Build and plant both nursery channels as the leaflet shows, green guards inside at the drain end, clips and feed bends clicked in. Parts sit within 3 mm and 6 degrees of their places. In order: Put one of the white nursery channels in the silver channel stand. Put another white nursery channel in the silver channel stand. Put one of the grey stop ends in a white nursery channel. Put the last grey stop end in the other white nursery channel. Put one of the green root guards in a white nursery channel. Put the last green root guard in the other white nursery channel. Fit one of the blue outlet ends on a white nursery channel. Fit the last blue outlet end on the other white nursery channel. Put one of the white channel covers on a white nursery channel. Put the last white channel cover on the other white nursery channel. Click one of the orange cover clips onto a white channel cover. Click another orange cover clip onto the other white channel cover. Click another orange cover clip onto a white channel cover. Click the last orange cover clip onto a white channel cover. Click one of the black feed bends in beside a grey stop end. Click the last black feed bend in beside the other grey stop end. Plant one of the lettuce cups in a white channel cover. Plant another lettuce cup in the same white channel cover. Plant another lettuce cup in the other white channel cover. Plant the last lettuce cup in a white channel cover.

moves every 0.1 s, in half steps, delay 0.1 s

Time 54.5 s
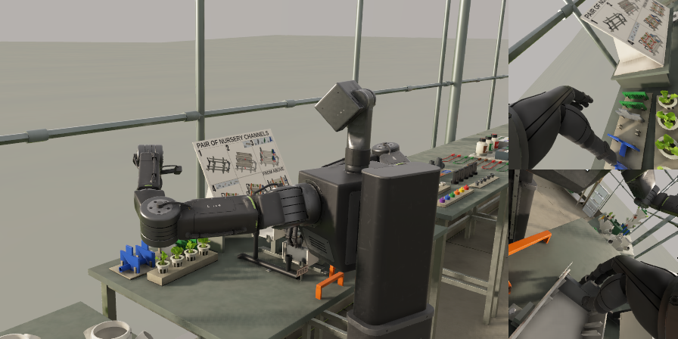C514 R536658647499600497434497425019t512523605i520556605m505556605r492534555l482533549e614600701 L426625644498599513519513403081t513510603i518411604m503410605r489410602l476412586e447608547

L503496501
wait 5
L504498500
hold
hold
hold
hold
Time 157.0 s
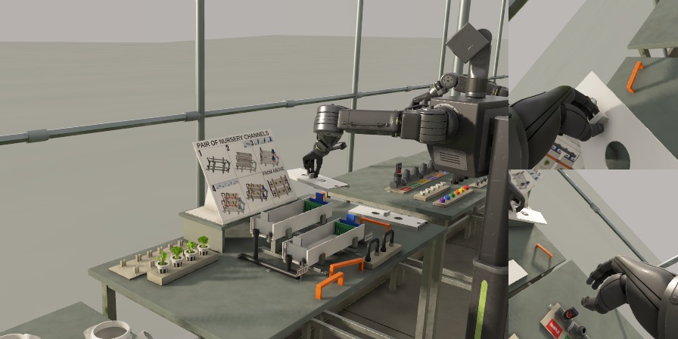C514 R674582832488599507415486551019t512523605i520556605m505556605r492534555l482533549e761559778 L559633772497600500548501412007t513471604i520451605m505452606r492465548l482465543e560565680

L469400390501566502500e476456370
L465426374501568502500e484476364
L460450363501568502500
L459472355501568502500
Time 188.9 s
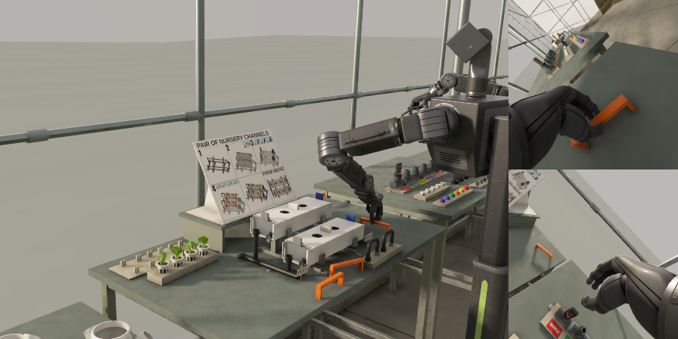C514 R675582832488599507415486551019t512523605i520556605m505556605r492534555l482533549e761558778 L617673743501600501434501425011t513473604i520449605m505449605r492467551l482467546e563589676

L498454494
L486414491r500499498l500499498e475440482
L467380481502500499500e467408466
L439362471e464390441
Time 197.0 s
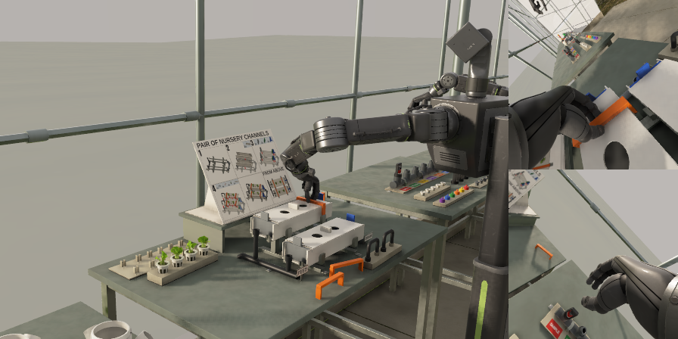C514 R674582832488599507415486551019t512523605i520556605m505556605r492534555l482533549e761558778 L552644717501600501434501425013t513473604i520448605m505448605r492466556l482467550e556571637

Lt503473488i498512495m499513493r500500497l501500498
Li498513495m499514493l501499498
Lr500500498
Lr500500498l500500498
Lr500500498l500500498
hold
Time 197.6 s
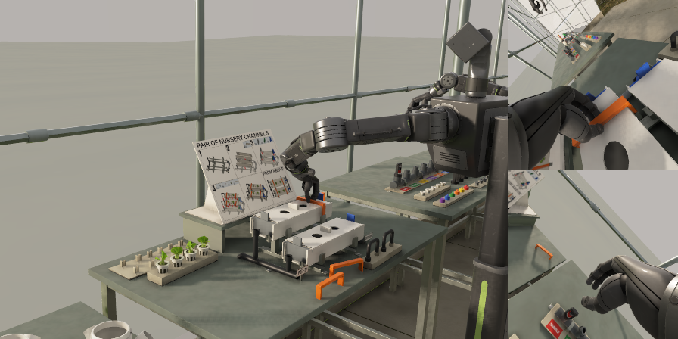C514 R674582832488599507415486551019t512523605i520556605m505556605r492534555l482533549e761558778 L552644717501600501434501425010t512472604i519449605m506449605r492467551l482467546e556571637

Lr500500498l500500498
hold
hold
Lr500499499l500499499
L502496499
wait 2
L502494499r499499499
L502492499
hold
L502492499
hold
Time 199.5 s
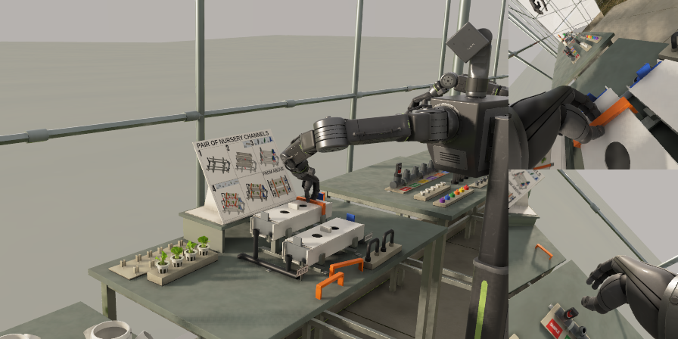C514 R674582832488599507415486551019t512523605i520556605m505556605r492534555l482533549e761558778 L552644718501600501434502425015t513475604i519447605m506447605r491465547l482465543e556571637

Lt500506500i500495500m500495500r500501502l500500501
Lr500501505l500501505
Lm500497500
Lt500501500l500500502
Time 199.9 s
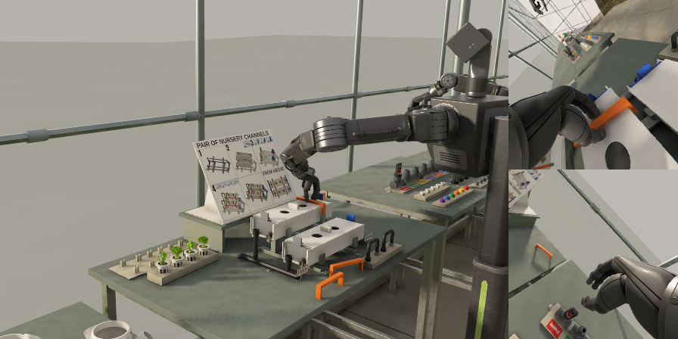C514 R674582832488599507415486551019t512523605i520556605m505556605r492534555l482533549e761558778 L552644718501600501434502425026t513480604i519442605m506442605r491466552l482466547e556571637

L501482497i500499500r500500502l500500501
L501454497l500500501e499480496
L501424497r500500502
L502402499l501500501
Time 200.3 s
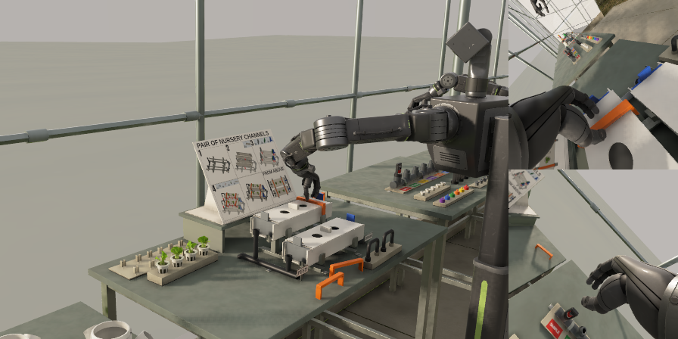C514 R674582832488599507415486551019t512523605i520556605m505556605r492534555l482533549e761558778 L552640718501600501434502425027t512480604i520441605m506441605r491466553l481466548e556570637

L502400499r500500502
L501408497
L501428497l500500501
L501452497
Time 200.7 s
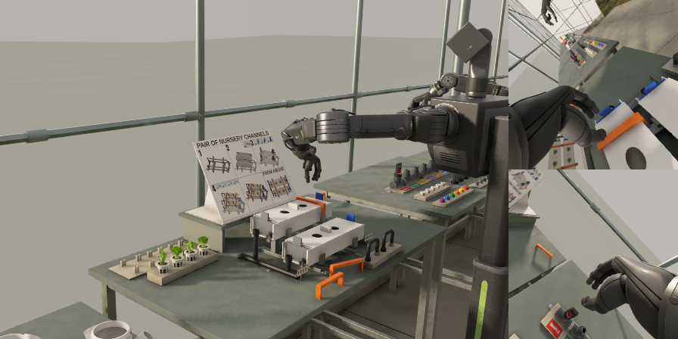C514 R674582832488599507415486551019t512523605i520556605m505556605r492534555l482533549e761558778 L552624718501600501434501425027t512480604i520441605m506441605r491466555l482466549e557564633

L502472499l500501501
L502486499
hold
L501498497
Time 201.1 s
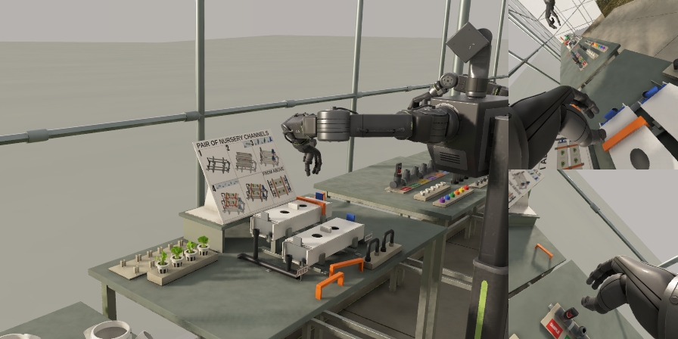C514 R674582832488599507415486551019t512523605i520556605m505556605r492534555l482533549e761558778 L552619718501600501434501425027t512480604i520441605m506441605r491466556l482467550e557563632

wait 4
B499502506
B498505517
B497508531
B496511543
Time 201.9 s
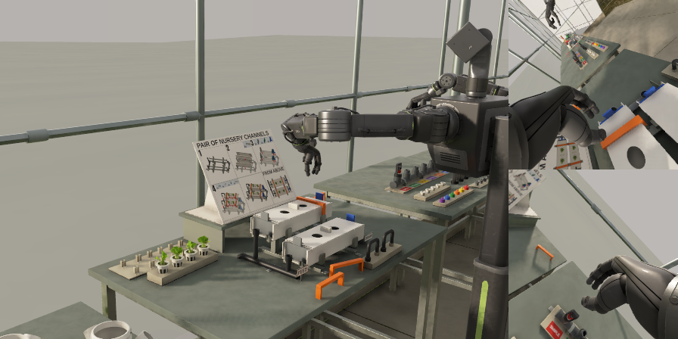C514 R671583832487599506414486549019t512523605i520556605m505556605r492534555l482533549e758558778 L551619715501600501436501423027t512480604i520441605m506441605r491466556l482467550e557563629

B495514553
B494517562
B493519570
B492520575
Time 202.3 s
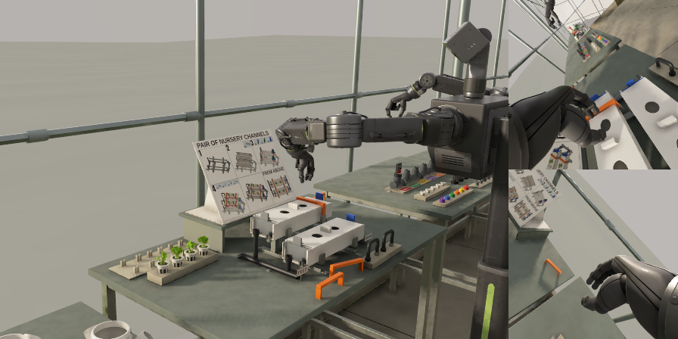C514 R644582822487599505408486536019t512523605i520556605m505556605r492534555l482533549e739558783 L543619689501600501448501415027t512480604i520441605m506441605r491466556l482467550e562563606

B492521579
B492521580
B492521579
B492520576
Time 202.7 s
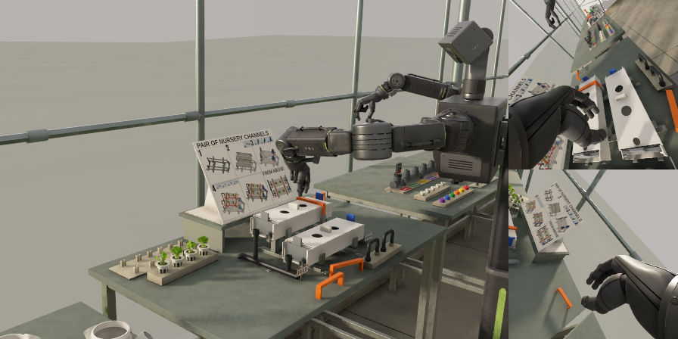C514 R607582801486599502402486514019t512523605i520556605m505556605r492534555l482533549e708558784 L538619649501600501468502405027t512480604i520441605m506441605r491466556l482467550e576563572

B492519571
B493517564
B494515555
B496512545
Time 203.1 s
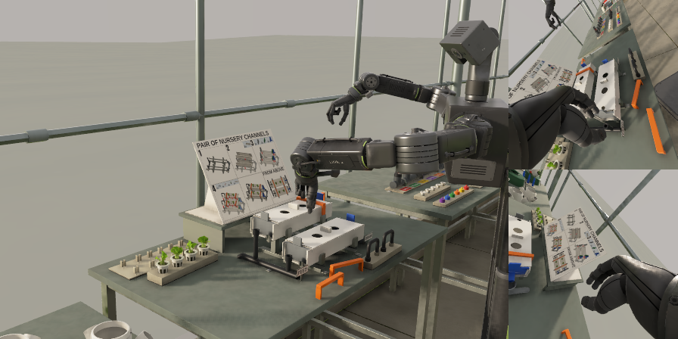C514 R578582775486599499401486494019t512523605i520556605m505556605r492534555l482533549e680558779 L542619611500600502489502401027t512480604i520441605m506441605r491466556l482467550e595563544

B497509533
B498506521
hold
hold
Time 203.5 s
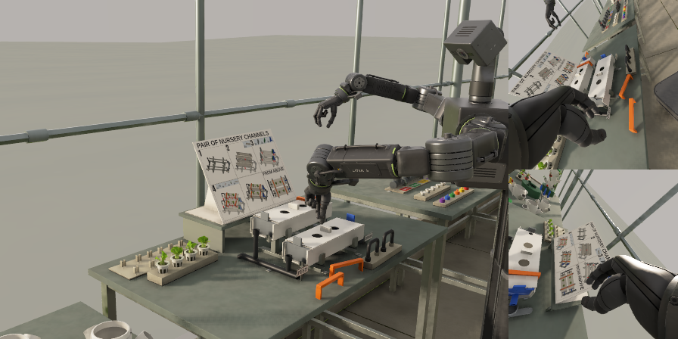C514 R565582759486599497402486483019t512523605i520556605m505556605r492534555l482533549e666558775 L547619593500600502499502400027t512480604i520441605m506441605r491466556l482467550e606563532

hold
hold
hold
hold
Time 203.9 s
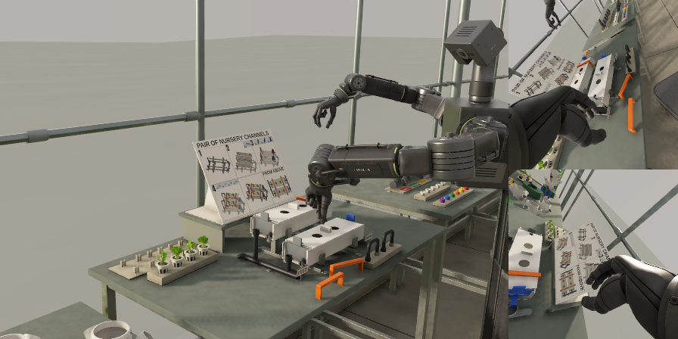C514 R565583760486599497402486483019t512523605i520556605m505556605r492534555l482533549e666558774 L547619593500600501499501400027t512480604i520441605m506441605r491466556l482467550e606563531

hold
R503506499e498506499 L503506499e497508501
R502518501e498518499 L502518501e497520501
R502534501e498534499 L502534501e497536501
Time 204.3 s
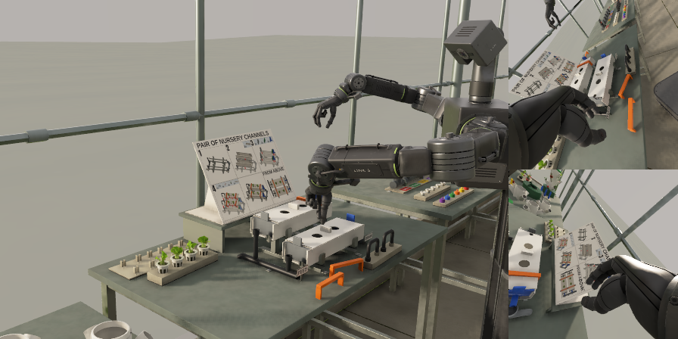C514 R565583759486599497402486483019t512523605i520556605m505556605r492534555l482533549e666559774 L547619593500600502499502400027t512480604i520441605m506441605r491466556l482467550e606563531

R503548499e498550499 L502548501e497550501
R503560499e498558499 L503560499e497558501
R503570499e500562500 L503572499e497564503
R503566499e498560499 L503568499e497562501
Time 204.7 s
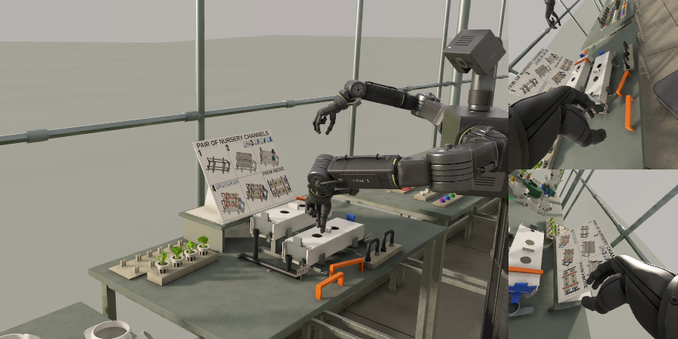C514 R565590759486599497402486483019t512523605i520556605m505556605r492534555l482533549e666566774 L547626593500600502499502400027t512480604i520441605m506441605r491466556l482467550e606570531

R503564499e498560499 L503564499e497562501
R503556499e498558499 L503556499e497558501
R502558501e498558499 L503556499e497558501
R503554499e496558499 L502554501e497558501
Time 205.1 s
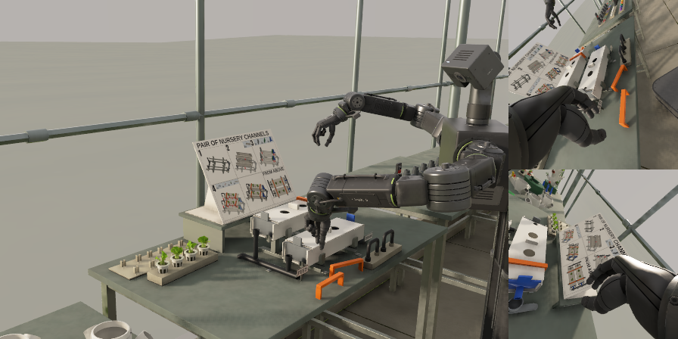C514 R565602759486599497402486483019t512523605i520556605m505556605r492534555l482533549e666576774 L547638593500600502499502400027t512480604i520441605m506441605r491466556l482467550e606581531

R503556499e496558501 L502556501e497560501
R503552499e496554501 L502552501e497556501
R502550501e498548499 L503550499e497550501
R502546501e498546499 L503546499e497546501
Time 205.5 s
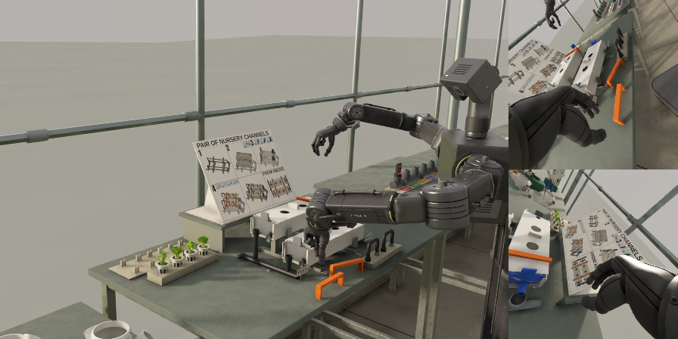C514 R565611759486599497402486483019t512523605i520556605m505556605r492534555l482533549e666586775 L547648593500600502499502400027t512480604i520441605m506441605r491466556l482467550e606591531

R503546499e498548499 L503548499e497548501
R503546499e496552499 L503546499e497552501
R503540499e494552500 L503540499e499552502
R503528499e496538501 L502526501e501538504
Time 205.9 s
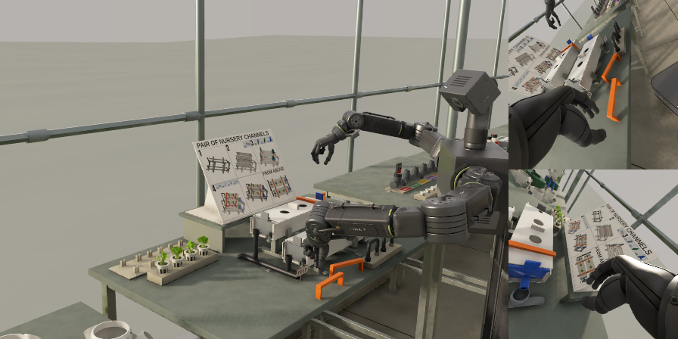C514 R565620759486599497402486483019t512523605i520556605m505556605r492534555l482533549e666596774 L547657593500600501499502400027t512480604i520441605m506441605r491466556l482467550e606601531

hold
L502504501
hold
R502500501
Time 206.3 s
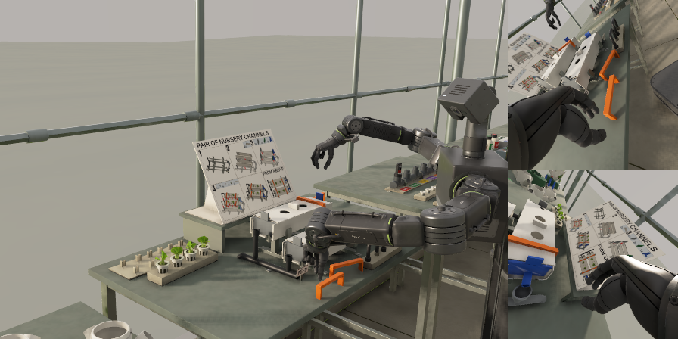C514 R565623759486599497402486483019t512523605i520556605m505556605r492534555l482533549e666599774 L547659593500600502499502400027t512480604i520441605m506441605r491466556l482467550e606604531

L501500498
hold
L502500501t500502500i500498500m500498500
L510496514500490500500i500497500m500497500
L519492532500478500500t500502500
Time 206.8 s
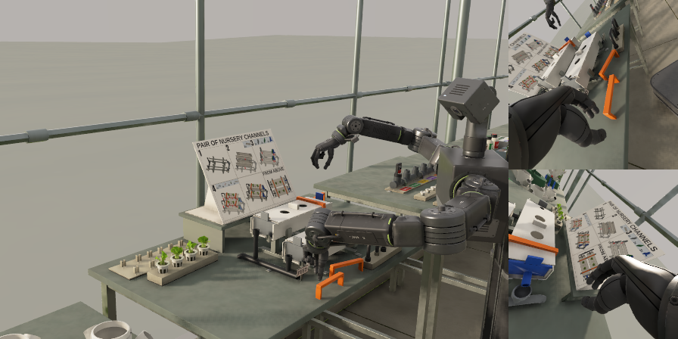C514 R565623759486599497402486483019t512523605i520556605m505556605r492534555l482533549e666599774 L547659593500600502499502400027t512481604i520441605m506441605r491466556l482467550e606604531

L529488546500460500500
L533488553500444500500
L534490556500434500500
L532490555502430501500
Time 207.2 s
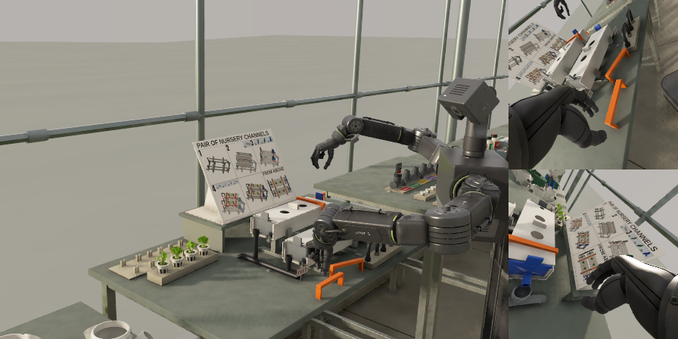C514 R565623759486599497402486483019t512523605i520556605m505556605r492534555l482533549e666599774 L551658600500600500523500403032t512482604i520438605m506438605r491466556l482467550e610603529

L529494550502434501500
L527500545504440501500
L523510537502448501500
L519518532502454501500e484496509
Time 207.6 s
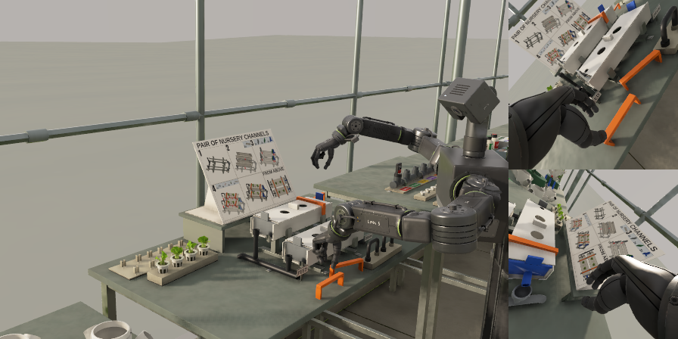C514 R565623759486599497402486483019t512523605i520556605m505556605r492534555l482533549e666599774 L555657608499600500554501416032t512483604i520438605m506438605r491466556l482467550e611602528

L513530523502462501500
L509540516502470501500
L506544508502480501500
L503536503
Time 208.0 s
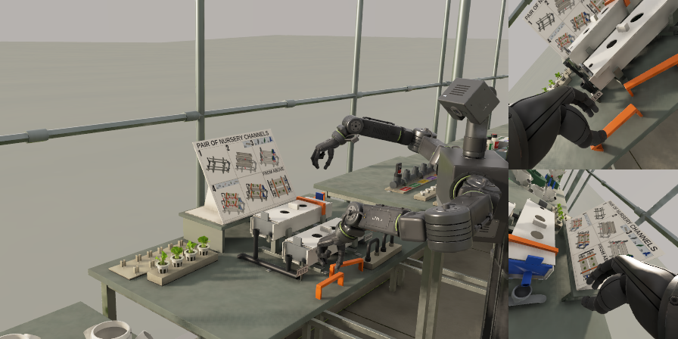C514 R565623759486599497402486483019t512523605i520556605m505556605r492534555l482533549e666599774 L558662612499600501572502431032t512483604i520438605m506438605r491466556l482467550e608602530

L503522499500496500500
hold
hold
hold
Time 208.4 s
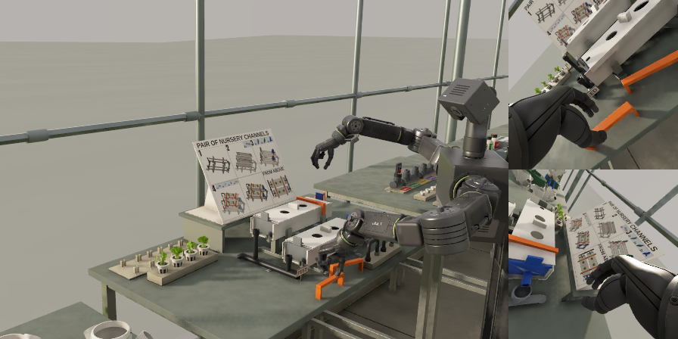C514 R565623759486599497402486483019t512523605i520556605m505556605r492534555l482533549e666599774 L558667613499600501575502434032t512483604i520438605m506438605r491466556l482467550e607604531

L500516500
L499532502
L499536502
L502528501
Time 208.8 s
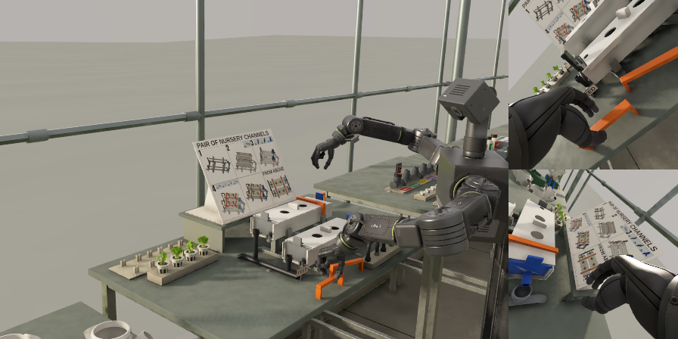C514 R565623759486599497402486483019t512523605i520556605m505556605r492534555l482533549e666599774 L558670613499600501575501434032t512483604i520438605m506438605r491466556l482467550e606605531

L503516499
hold
hold
hold
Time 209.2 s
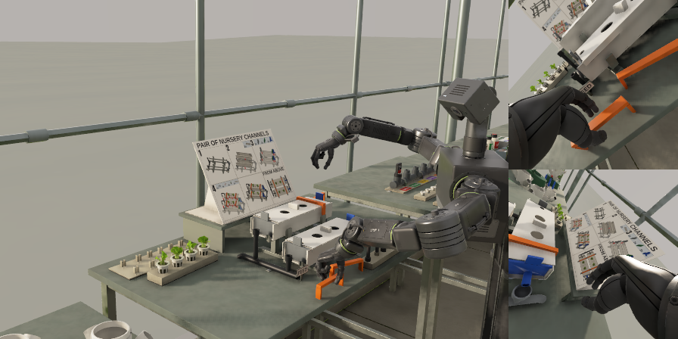C514 R565623759486599497402486483019t512523605i520556605m505556605r492534555l482533549e666599774 L558673613499600501575502434032t512483604i520438605m506438605r491466556l482467550e605606532

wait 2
Lt500495500i500505500m500506500
Lt500489500i500510500m500511500
Lt500492500m500508500
Lt501495499i500502500m499502499r500500499
Lt501500500i500501500m500502500r501500500
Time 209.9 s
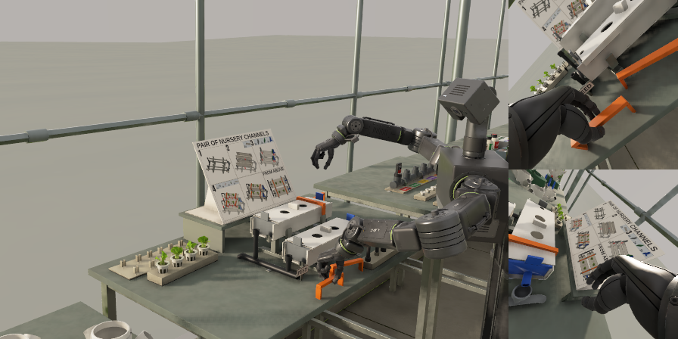C514 R565623759486599497402486483019t512523605i520556605m505556605r492534555l482533549e666599774 L558673613499600501575502434015t512475604i520446605m506447605r491466556l482467550e605606532

Lt500499500m500502500
Lt500493498i500505499m500505499r500500499l501500499
Lt501485495i499508498m499507497r500500497l501500498
Lt502484494i499508497m499508496
